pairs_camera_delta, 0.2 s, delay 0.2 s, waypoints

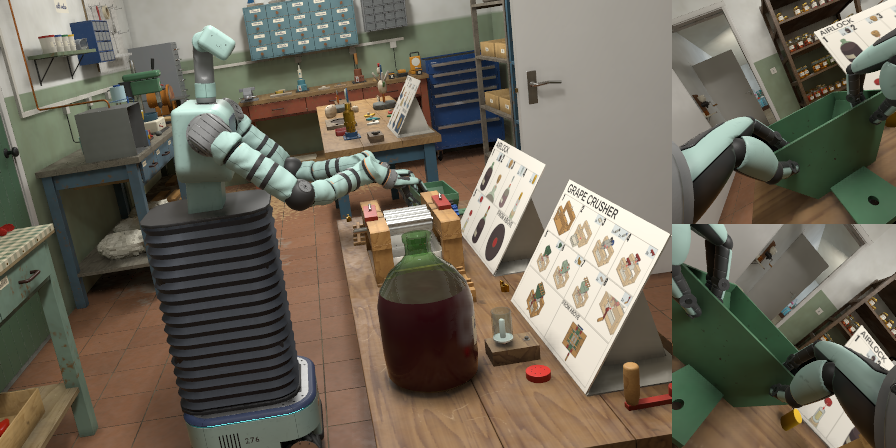R 270 -70 2217, 47 84 27, 88 -48 -6, 0, tips 13 33 104, 20 45 105, 5 45 105. L 260 -105 2342, 46 87 -17, -88 48 6, 0, tips 13 -31 104, 20 -45 106, 5 -42 106. Base. Camera 1409, -15 -95 -27

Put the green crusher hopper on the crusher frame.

R: position x=-3 y=-18 z=-5 rotation rx=+0.5 ry=+0.0 rz=+0.0 thumb thumb_x=+2 thumb_y=+12 thumb_z=-4 index index_x=-2 index_y=-7 index_z=-3 middle middle_x=+0 middle_y=-6 middle_z=-3 | L: position x=-3 y=-18 z=-5 rotation rx=+0.5 ry=+0.0 rz=-0.1 thumb thumb_x=+1 thumb_y=-13 thumb_z=-5 index index_x=-2 index_y=+8 index_z=-3 middle middle_x=+0 middle_y=+8 middle_z=-4 | base forward=+0 left=-1 turn_left=+0.0
